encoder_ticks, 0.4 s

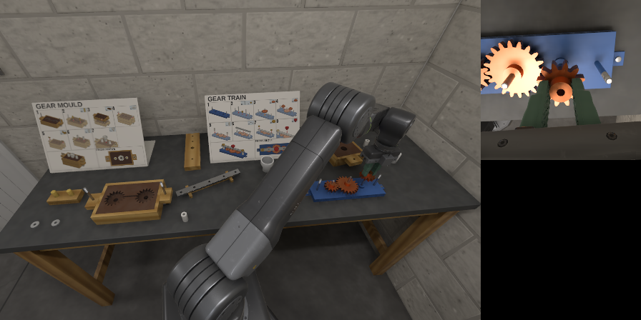R joints 63 64 41 0 74 -54, 325 -654 102, 0 0 -100, -14 -99 0, 23. Torso joints 458. Base. Camera -89 -27 705, 70 -20 -69, -27 -96 0
2760,2778,2517,2045,2895,1431,23,458,0,0,2048

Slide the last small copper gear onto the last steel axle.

2761,2782,2520,2045,2889,1430,0,458,0,0,2048
